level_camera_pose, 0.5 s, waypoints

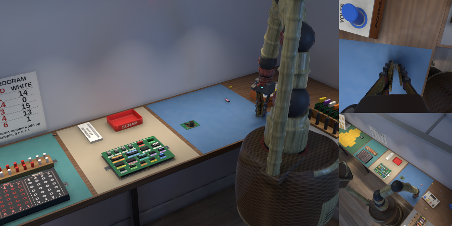R 448 966 1715, 0 100 0, 65 0 -76, 13. Base. Camera 990, -1 49 87, 100 1 0
R612742679500600500565500424013 B500500500

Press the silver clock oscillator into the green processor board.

R612742679500600500565500424000
